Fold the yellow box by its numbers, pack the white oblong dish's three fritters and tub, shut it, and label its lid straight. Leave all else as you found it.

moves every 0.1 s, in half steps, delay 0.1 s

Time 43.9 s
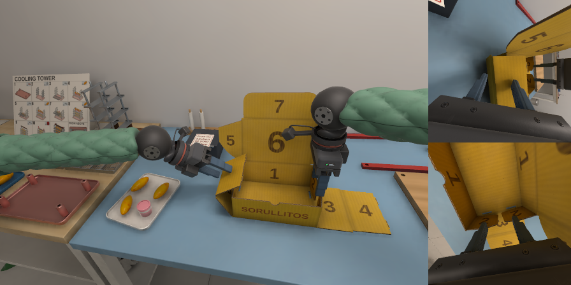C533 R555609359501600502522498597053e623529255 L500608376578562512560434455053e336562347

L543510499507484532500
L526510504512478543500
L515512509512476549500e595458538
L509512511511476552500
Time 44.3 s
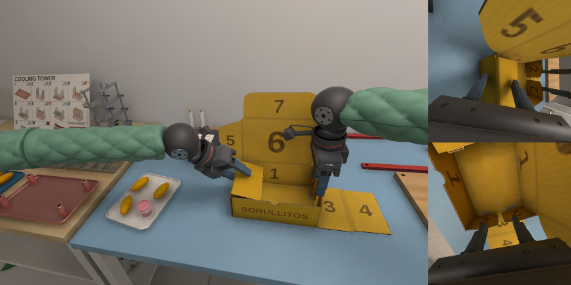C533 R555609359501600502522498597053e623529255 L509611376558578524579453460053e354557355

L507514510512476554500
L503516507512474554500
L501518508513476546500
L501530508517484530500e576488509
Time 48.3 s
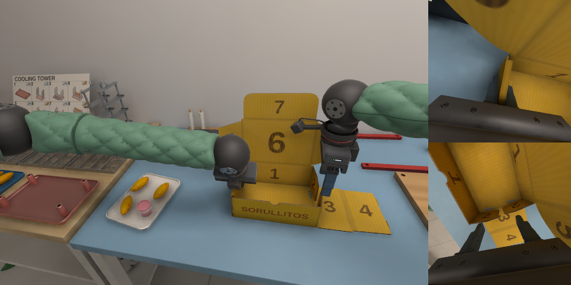C533 R560605357497600501539500592087e627529248 L506624381510588547597500477010e377551360

R525500487501538506500e510504478
R528504488501536506500
R527504491502536506500
R527506491500538504500
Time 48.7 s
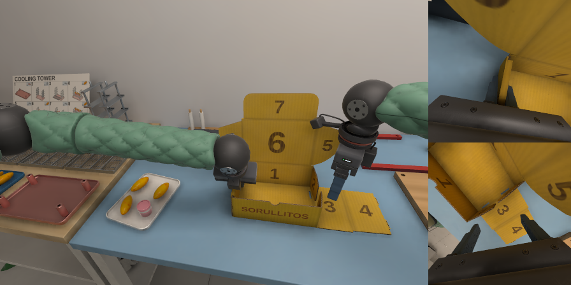C533 R566605354493600504563501577088e630530242 L506624381510588547597500477010e377551360

R525506492500536504500
R527508491500538504500
R525508492500536504500e505502487
R524510494499536503500
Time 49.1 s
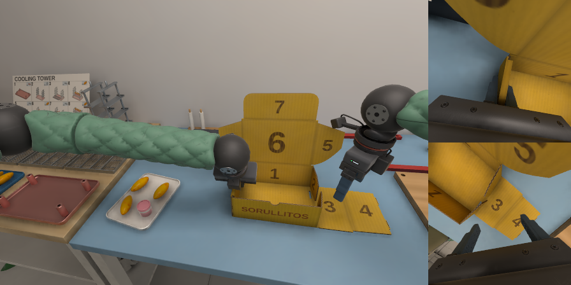C533 R572607352491599506582504556088e632530237 L506624381510588546597500477010e377551360

R524510494497536503500
R523512497497538503500
R523514497497538503500
R521514498496536502500
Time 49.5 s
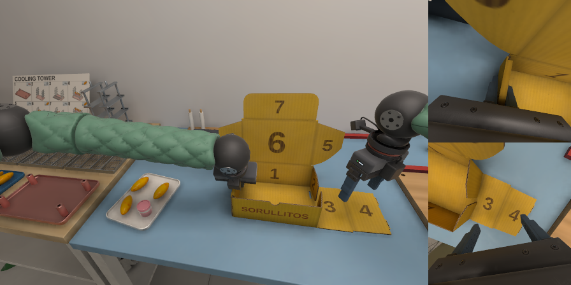C533 R578610351490599507595507531088e633532234 L506624381510588546597500477010e377551360

R523516497496536502500
R523518497496538502500
R522522495494536501500e497508508
R520536496488526497500e491508525
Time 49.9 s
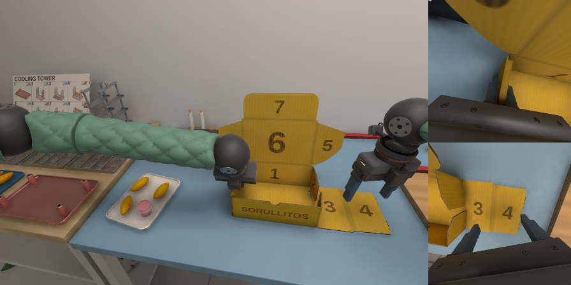C533 R583614351491599507600509504088e633534232 L506624381510588546597500477010e377551360

R516550497482518494500e485514541
R506550498487508495500e486518539
R499540498495502498500
R497528499
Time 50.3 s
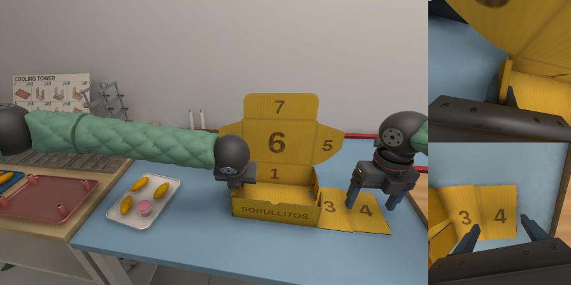C533 R586624350494600498599506491088e631536237 L506624381510588546597500477010e377551360

R497512499
R493504499
R487504501
R484504503
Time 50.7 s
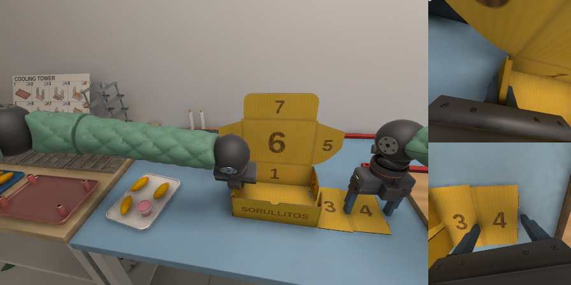C533 R586627350494600498599505491089e631537238 L506624381510588546597500477010e377551360

R482502503503500501500
R486502502516498502500
R489500500530498500500
R490498498537500499500
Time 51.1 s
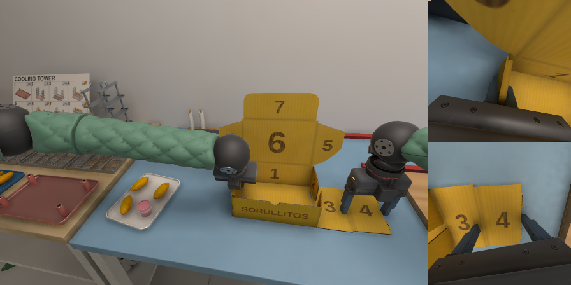C533 R584627351496600506600504492089e633537234 L506624381510588546597500477010e377551360

R491496499535502500500
R491496504522514501500e506506478
R491494508508526503500e497504508
R489482509501522506500e494498518
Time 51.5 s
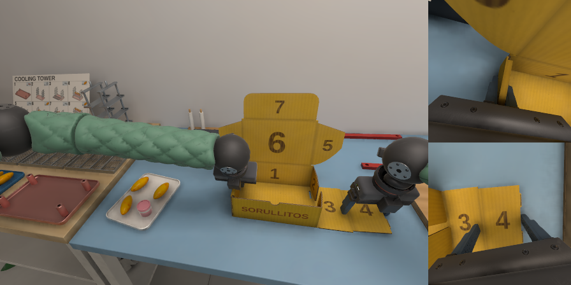C533 R584627352500597526599504485089e634538228 L506624381510588546597500477010e377551360

R487468506495512509500
R482456503493500509500
R475452502494492511500
R467450503496492517500
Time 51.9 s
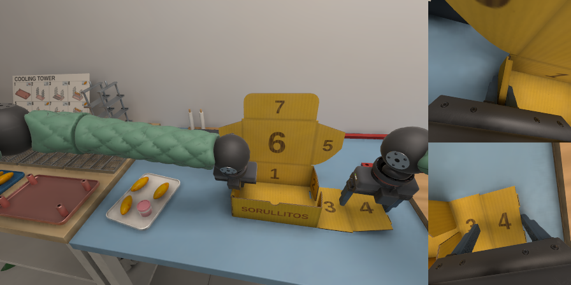C533 R583620352497597522597508478089e634536228 L506624381511588546597500477010e377551360

R461454506498494520500
R457458507501494522500
R460468508506494519500
R475498507512498508500e500504500
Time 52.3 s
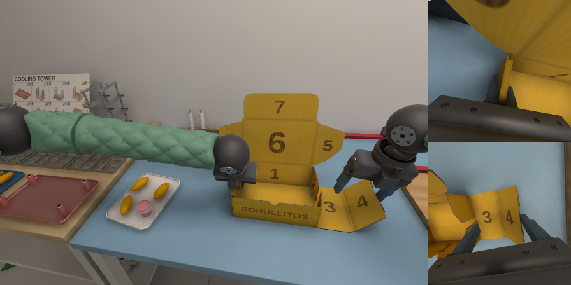C533 R575610354484596521596520482088e634535228 L506624381511588546597500477010e377551360

R489530505517500493500e499508503
R493550505510502483500
R492556508499506478500
R482536510496506480500
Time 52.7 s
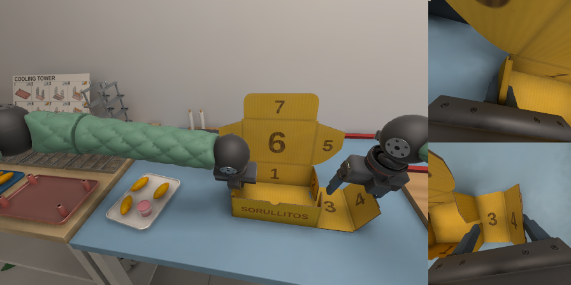C533 R573618355491595529597515482088e634537231 L506624381511588546597500477010e377551360

R472506510497504484500
R469484504497502488500
R470474502498502490500
R472466501499502492500
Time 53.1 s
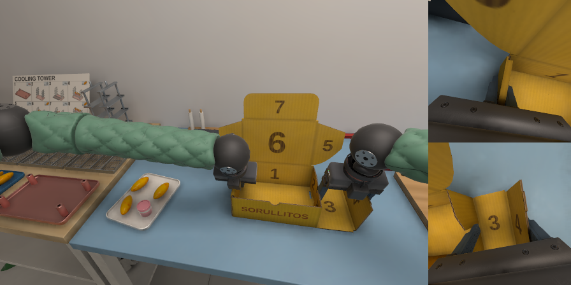C533 R569619357502596526598504479088e631536238 L506624381511588546597500477010e377551360

R470456500497502497500
R464442502495498513500e493484518
R457434506493494529500e496484511
R443436509496492537500
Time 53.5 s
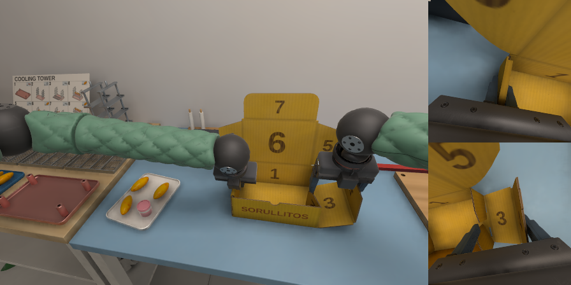C533 R562609357498597523598507479088e631532240 L506624381511588546597500477010e377551360

R429446513501492537500
R414460517506494534500
R408474518506494530500
R439488511503496518500
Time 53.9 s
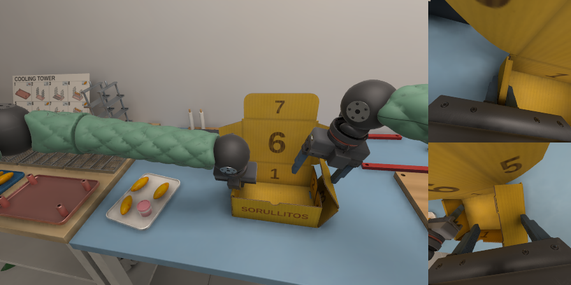C533 R546598360472593524594532485088e629535243 L506624381511588546597500477010e377551360

R476496504e495502513
R496498500e497496508
Re498502505
hold
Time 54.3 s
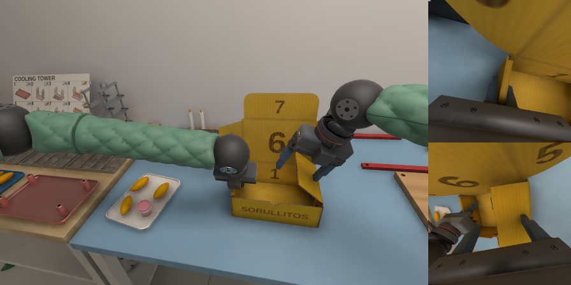C533 R541597361467591524592537486088e629534244 L506624381511588546597500477010e377551360

hold
R468514507
R443528514
R453522512
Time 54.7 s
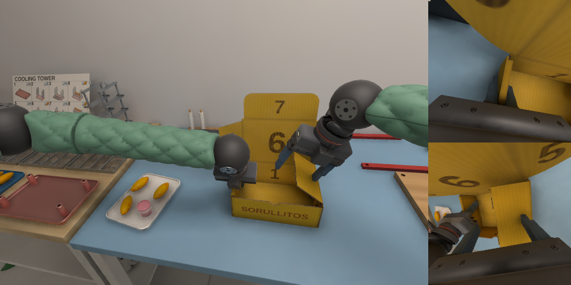C533 R537599362467591524592537486088e627536248 L506624381511588546597500477010e377551360

hold
hold
hold
hold
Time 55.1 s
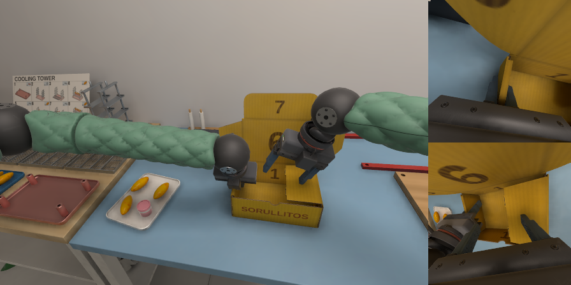C533 R534601363467591524592537486088e626536249 L506624381511588546597500477010e377551360

R535476491506500504497
R575452483509500507500
R600440479510498509497e535488415
R595444479510498509497
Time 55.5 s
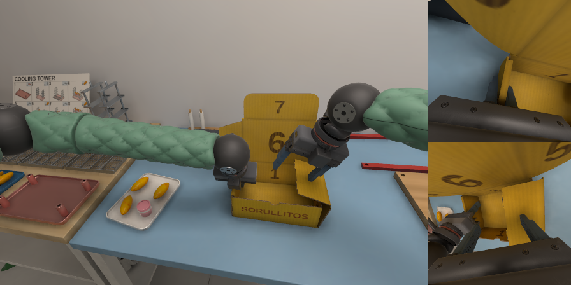C533 R544595361464589528591540488084e632534237 L506624381511588546597500477010e377551360

R597454482512498508500
R598470484512498508497
R607494485511498506500e516508435
R606514487511498506497e512514441
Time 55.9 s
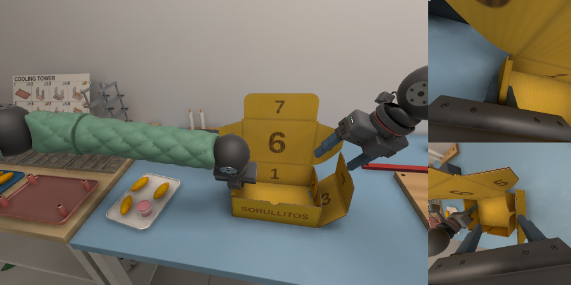C533 R566587357458584535588546493079e637535219 L506624381511588546597500477010e377551360

R602530489512496508500e508522449
R587544491514494512497e505528461
R544560501518492521500
R496572511519488529497
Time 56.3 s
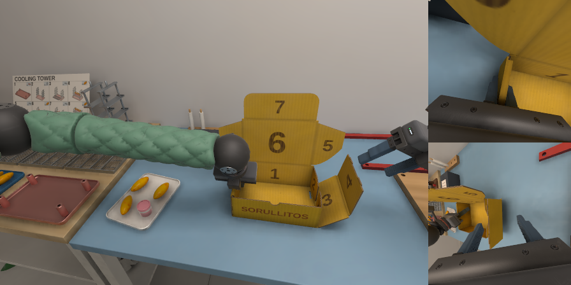C533 R587595355450577541584554501073e638540209 L506624381511588546597500477010e377551360

R446562517518488527500
R416534518513492516497
R404518519509496507500e489524541
R407512520503500503497e489512550
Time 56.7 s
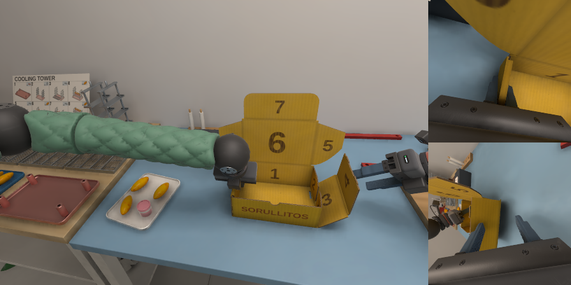C533 R574607359436562544574566514067e636549214 L506624381511588546597500477010e377551360

R414512522500500500500
R423510522498500496497
R441510521495508483500
R462510518492516466497
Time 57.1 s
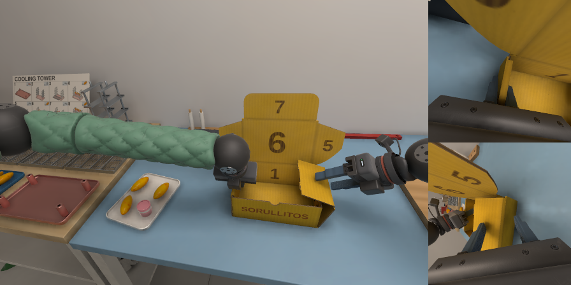C533 R557609363437563545575565513061e634549224 L506624381511588546597500477010e377551360

R477510517490520456500
R490512513488522451497
R495514513489524448500e480454574
R499514513489526448496
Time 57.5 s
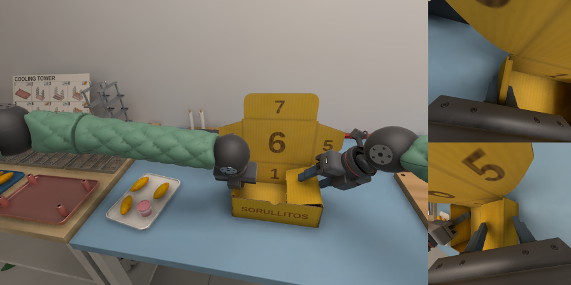C533 R553612367468582546592538497056e632538236 L506624381511588546597500477010e377551360

R499514513488526446500
R500518511490524450500
R501530508501516467500
R501538508513506484500
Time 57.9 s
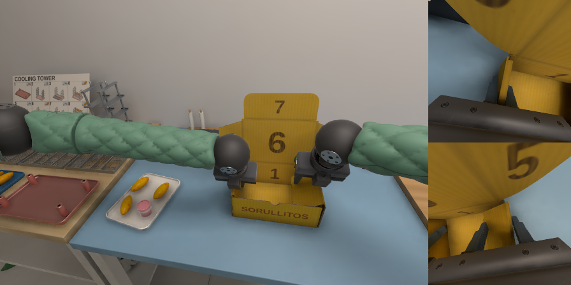C533 R553616370507590543598503478052e625535251 L506624381511588546597500477010e377551360

R503528503513502494500e496518506
Re495506509
hold
hold
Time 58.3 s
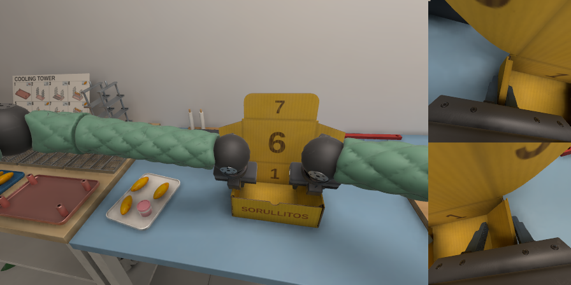C533 R553621370511586549597500477052e625537251 L506624381511588546597500477010e377551360

hold
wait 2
R502500499
hold
hold
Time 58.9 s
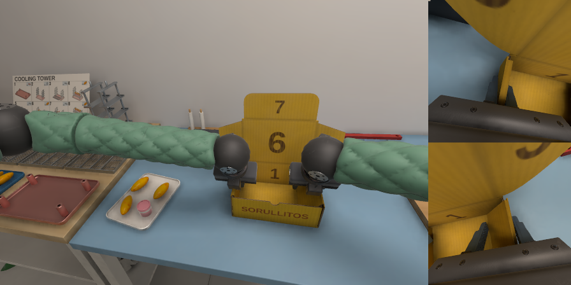C533 R554621370511586549597500477052e625537251 L506624381511588546597500477010e377551360

hold
R508500499500500500460
R516502497500500500460
R520504496499500498460
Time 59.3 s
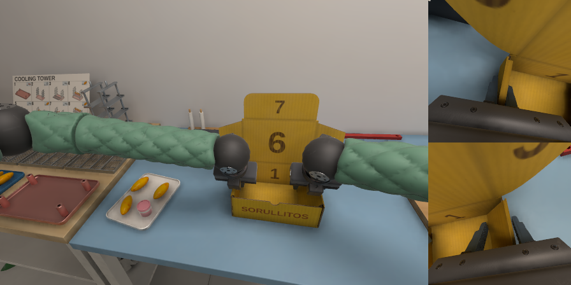C533 R555621370511586549597501477051e626537250 L506624381511588546597500477010e377551360

R515502496499500498460
R512502497500500500478
hold
hold
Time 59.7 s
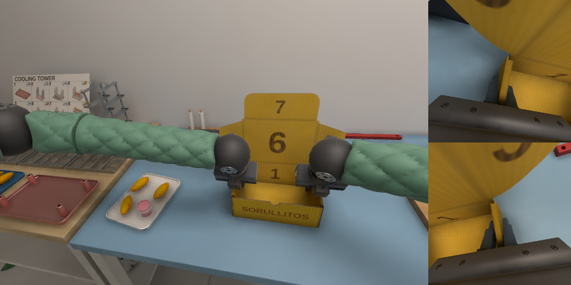C533 R558622370511587549597501477009e627538248 L507624381511588546597500477010e377551360

L498522505
hold
hold
hold
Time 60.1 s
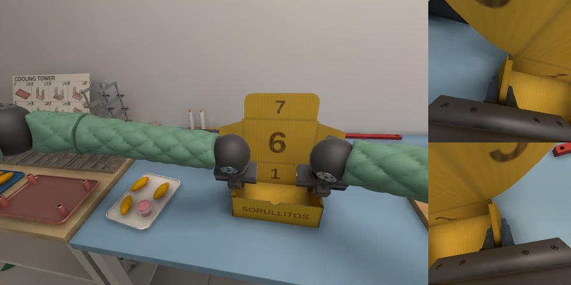C533 R558622370512587549597500477008e627537248 L507624381511588546597500477010e377551360

hold
hold
R500512500500500500506
R500524500
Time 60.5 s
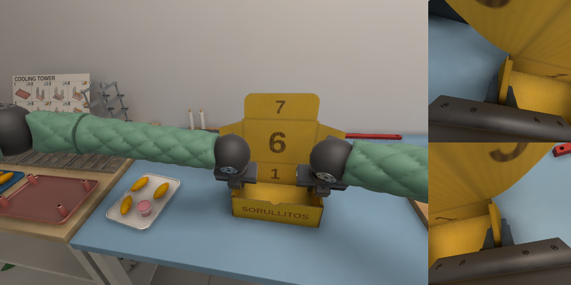C533 R558622370512587549597500477008e627538248 L507624381511588546597500477010e377551360

R500534500
R501544502500498500506
R501546502
R502544504502498499506
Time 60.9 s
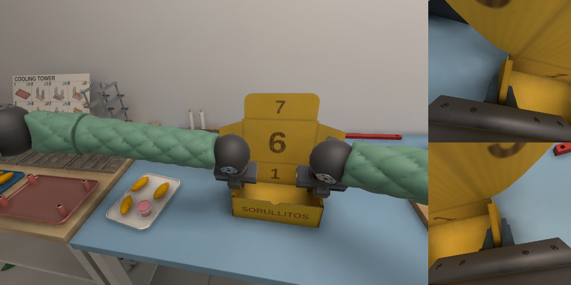C533 R558624369511587548597500477010e626539249 L507624381511588546597500477010e378551360

hold
R501540506
hold
hold
